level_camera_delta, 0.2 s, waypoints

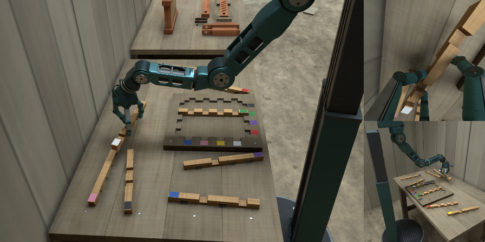R -243 812 1103, -9 100 2, 96 9 -28, 73, tips 0 -3 149, 57 33 155, -57 33 154. Base. Camera 890, -2 60 80, 100 4 0

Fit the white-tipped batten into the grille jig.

R499501499500500500485t500508495i495496501m505496501 B451502452
